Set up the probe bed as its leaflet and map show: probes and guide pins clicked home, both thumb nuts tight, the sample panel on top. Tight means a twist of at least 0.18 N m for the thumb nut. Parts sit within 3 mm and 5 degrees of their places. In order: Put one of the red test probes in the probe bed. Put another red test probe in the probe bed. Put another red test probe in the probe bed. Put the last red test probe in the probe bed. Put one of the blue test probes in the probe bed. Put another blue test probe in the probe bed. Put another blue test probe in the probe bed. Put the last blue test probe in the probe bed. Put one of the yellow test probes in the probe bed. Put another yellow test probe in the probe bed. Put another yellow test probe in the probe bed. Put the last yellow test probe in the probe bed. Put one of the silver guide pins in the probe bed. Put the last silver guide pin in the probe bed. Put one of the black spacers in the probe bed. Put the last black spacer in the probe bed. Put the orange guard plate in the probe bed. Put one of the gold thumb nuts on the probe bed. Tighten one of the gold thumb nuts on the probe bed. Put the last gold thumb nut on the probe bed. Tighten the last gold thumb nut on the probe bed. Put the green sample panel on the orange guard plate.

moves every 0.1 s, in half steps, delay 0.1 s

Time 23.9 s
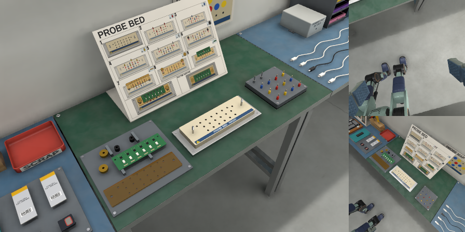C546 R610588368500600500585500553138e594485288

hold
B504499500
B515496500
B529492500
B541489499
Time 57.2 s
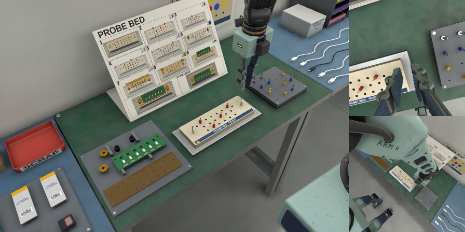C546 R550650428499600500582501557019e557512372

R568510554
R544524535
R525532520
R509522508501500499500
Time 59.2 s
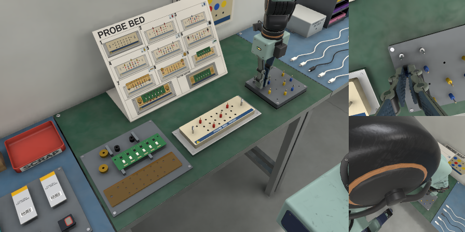C546 R565662440500600500582500557007e564524384

hold
R500498500
R500482500
R499460499
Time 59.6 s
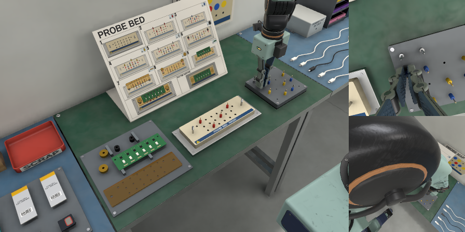C546 R565662440500600500582500557006e564524384

R491438492
R481426482
R457446461
R434474442
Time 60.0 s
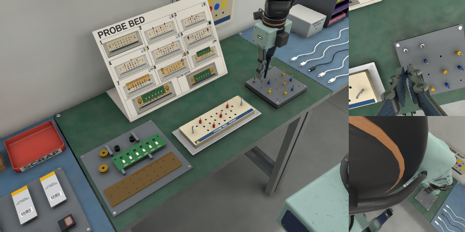C546 R563649438500600501582500557006e563515378

R423492433
R419498432
R422500431
R420500430
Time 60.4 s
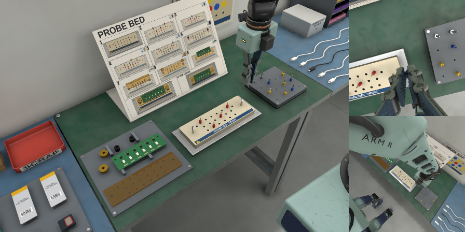C546 R548646424500600500582500557006e555509368

R423500433
R422502434
R422504431
R426510435
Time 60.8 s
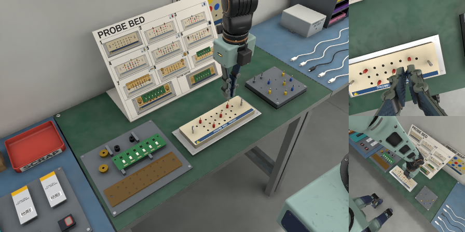C546 R530646409500600500582500557006e547506359

R444528452
R465544470e465524503
R484538488e478522510
R497518497e493510507
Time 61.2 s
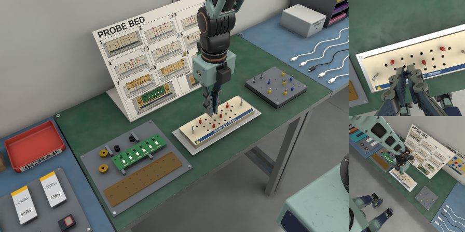C546 R518652398500600500582500557006e538508355

R501506501
hold
R500500500
hold
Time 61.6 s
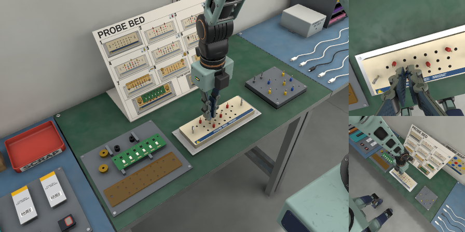C546 R518654398500600500582500557006e537510356

hold
hold
R500504500
R499508499
R499512499
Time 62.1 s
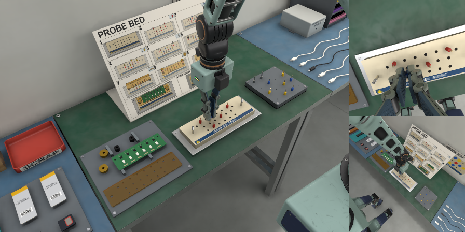C546 R518655398500600500582500557006e537510356

R500516500
R501520501
R500520500
R500518500500498500500
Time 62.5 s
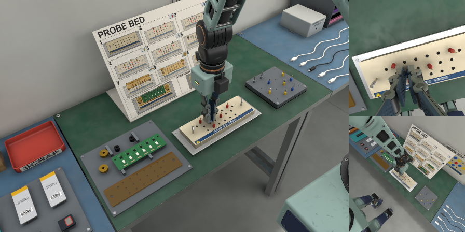C546 R517658398500600500582500557006e536512358

R500518500
hold
hold
R500506500
R500500500500500500515
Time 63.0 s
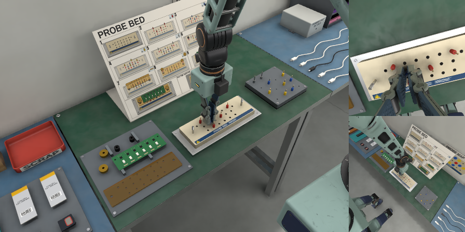C546 R517659398500600500582500558006e536513359

R500500500500500500505
hold
hold
R500496500
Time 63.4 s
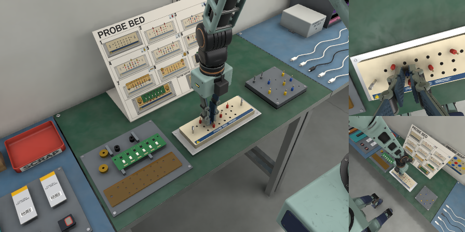C546 R517660398500600500582500558012e536513359

R500482500
R503466503
R519458515
R538460532
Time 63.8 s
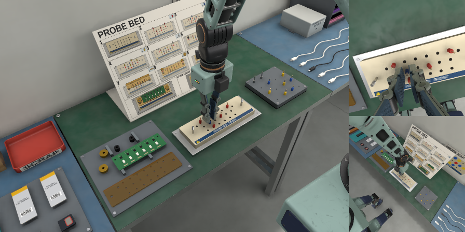C546 R518656398500600500582500558012e537510357

R560476550
R572492560500500500508
R577500564
R577500567
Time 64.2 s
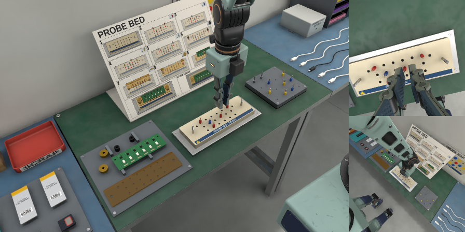C546 R529650408500600500582500558012e545507360

R578500566
R577500564
R578500566
R575500563
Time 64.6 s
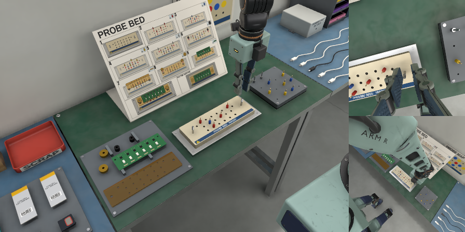C546 R546650423500600500582500558020e555510370

R575500563e531522534
R574502562500502500500
R569506561
R562514551
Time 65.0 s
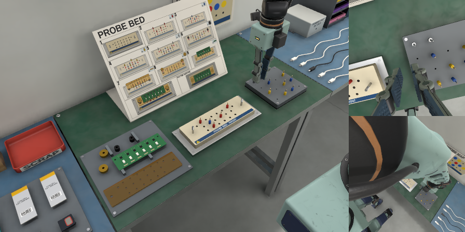C546 R563650437499600499582501557020e563515378

R540526534501500499500
R521532519
R509522508
hold
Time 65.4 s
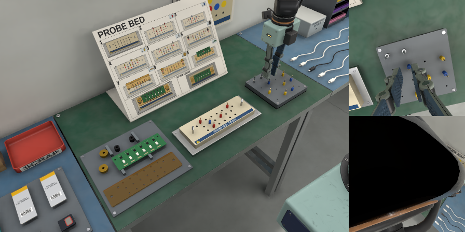C546 R572655445500600499582501557020e568522384

hold
hold
hold
hold
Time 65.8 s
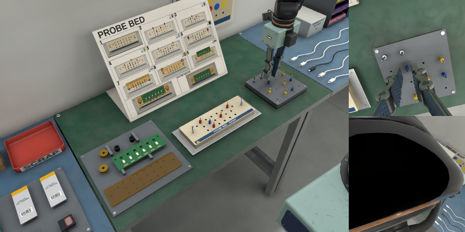C546 R573656445500600500582500557020e568522385

R499514501
R499528501
R500530500
R500522500
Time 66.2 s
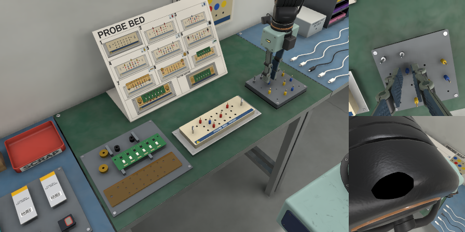C546 R573660445500600500582500557020e568524386

R500512500
hold
hold
R500500500500500500480
hold
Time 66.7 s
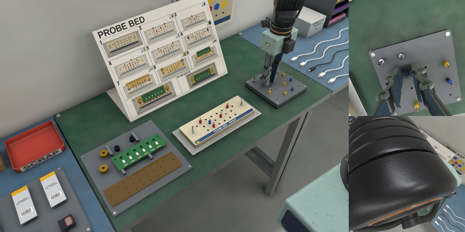C546 R573662445500600500582500557020e568526387

hold
hold
hold
hold
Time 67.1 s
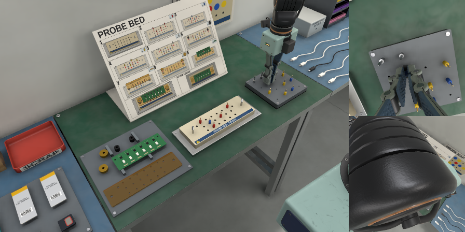C546 R573662445500600500582500557007e568526387

R500496500
R500480500
R499460499
R488438492
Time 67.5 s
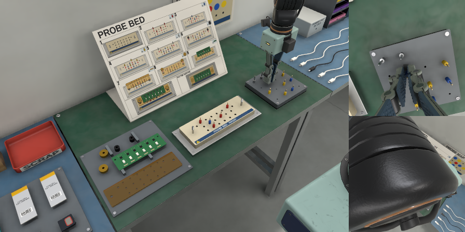C546 R573660445500600500582500557006e568525386

R475426483
R452446461
R427474444
R415492436
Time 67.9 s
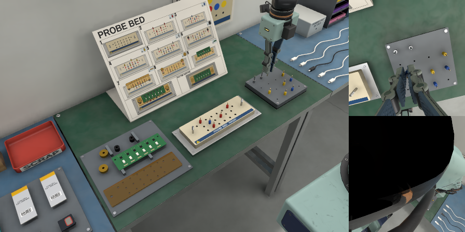C546 R567647441500600500582500557006e566515378

R413498435
R413500435
R412500436
R415500436
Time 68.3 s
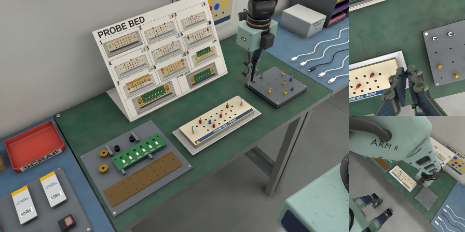C546 R548646426500600500582500557006e556509369

R412502433
R415504436e454494458
R418508439e453500463
R438528455
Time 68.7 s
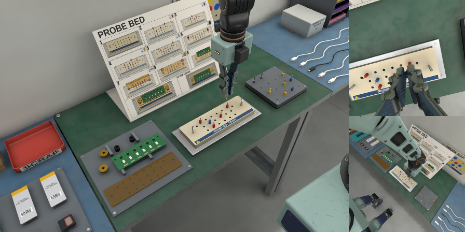C546 R529646412500600500582500557006e546507360

R460546472
R482538487500498503500
R496518496
hold
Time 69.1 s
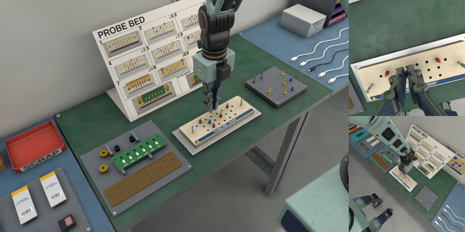C546 R519653405500600500582500558006e539511359

R501502501
hold
hold
R499504499
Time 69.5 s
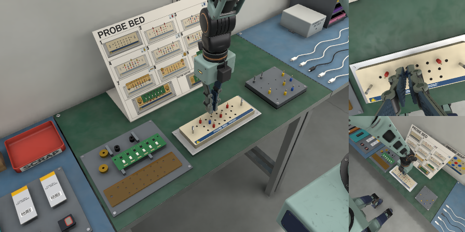C546 R519654405499600500582500558006e539511360

R499508499
R500514500
R500516500
R500518500
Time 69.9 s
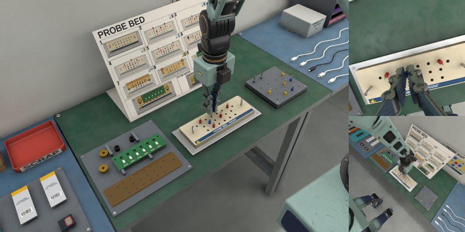C546 R519656404500600500582500558006e539512361

R500520500
R500520500
R500518500
hold
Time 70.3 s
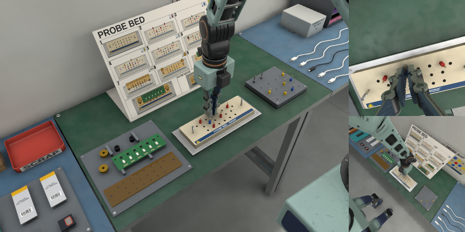C546 R519659405499600500582500558006e538514362

hold
R500504500
R500500500500500500514
R500500500500500500505
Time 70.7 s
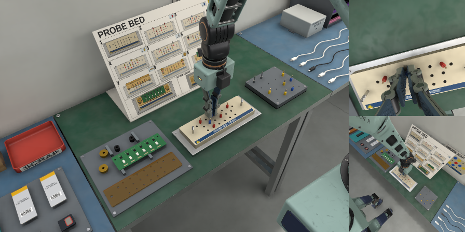C546 R519660405499600500582500558006e538515363

hold
hold
R500496500
R500482500
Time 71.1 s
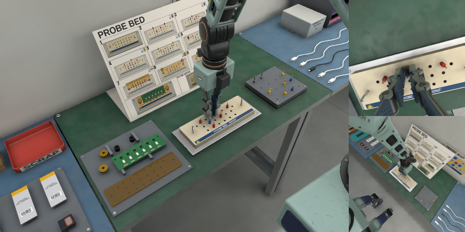C546 R519660404500600500582500558011e538515363

R504466501
R526456510
R551460522
R574476532
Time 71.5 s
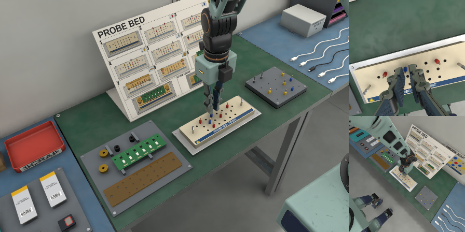C546 R522653405500600500582500558012e541510360

R590490538499500499508
R595500541
R597502542
R598500541
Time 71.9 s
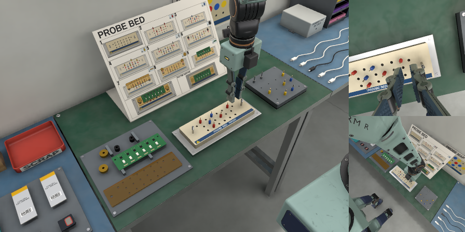C546 R540650414500600500582500558020e552508365

R595500541500502500500
R597500542
R597500539
R597500542
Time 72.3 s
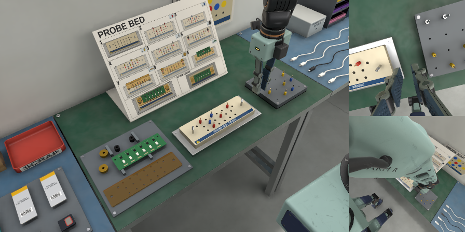C546 R561650423499600499582501557020e564509372

R597502542e542516525
R588506537
R581510533
R555524523
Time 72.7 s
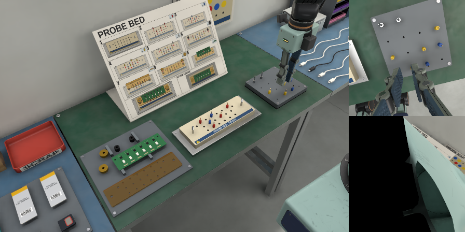C546 R582650432500600500582501557020e574512378

R530532514
R510524507
hold
hold
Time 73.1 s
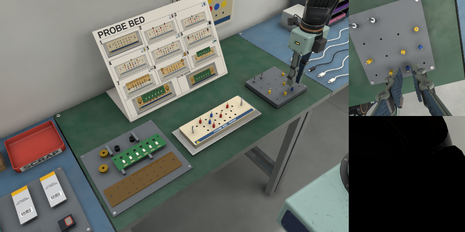C546 R590656436500600499582501557020e579517382

hold
R500514500
R500526500
R500528500
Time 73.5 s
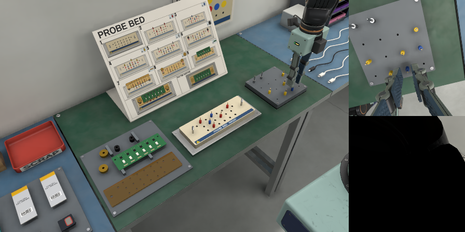C546 R590657436500600500582500557020e579518383

R500524500
hold
R500504500
R500500500500500500480
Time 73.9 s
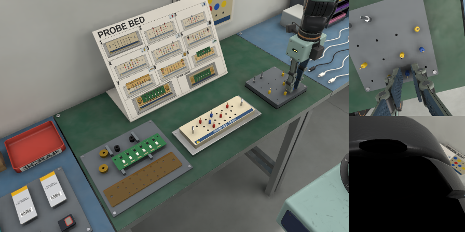C546 R590662436500600500582500557020e580521385

hold
hold
hold
hold
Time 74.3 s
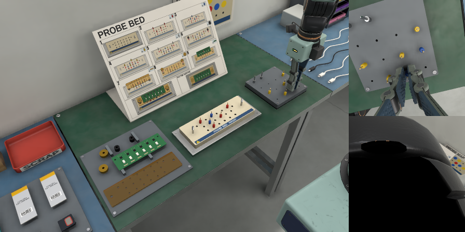C546 R590662436500600500582500557007e580521385

hold
R500496500
R500480500
R499460499
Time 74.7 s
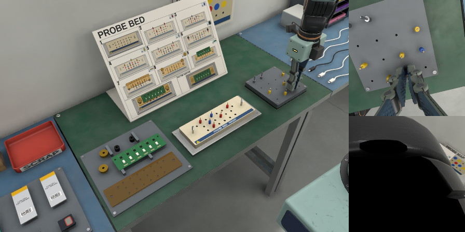C546 R590661436500600500582500557006e580521385

R491440495
R480432487
R453446474
R429474459
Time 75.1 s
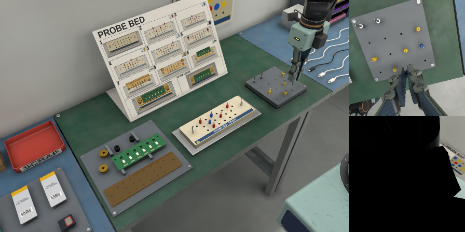C546 R588649435500600500582500557006e578513378

R416492453
R414498452
R416500450
R414500452
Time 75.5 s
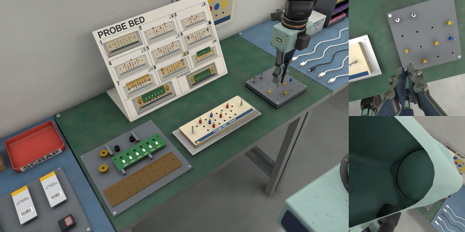C546 R571646424500600500582500557006e569507370

R414500452
R414500452
R416500450
R414500452
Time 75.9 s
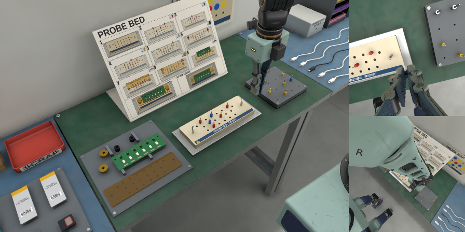C546 R552646413500600500582500557006e559504364

R414504452
R422510455e452504472
R440530465e454516491
R465544479e468524511
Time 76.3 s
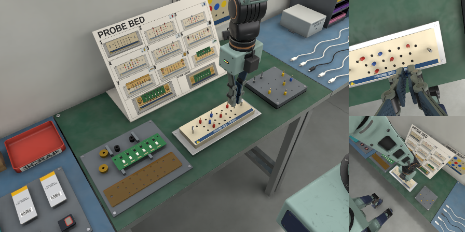C546 R534647403500600500582500557006e549503357

R484536494e487520518
R496520499
hold
hold
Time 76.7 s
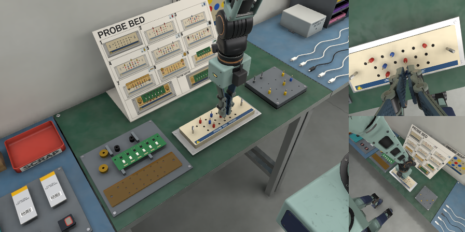C546 R529654400500600499582500557006e544508359

hold
R501504501
R501510501
R501514501
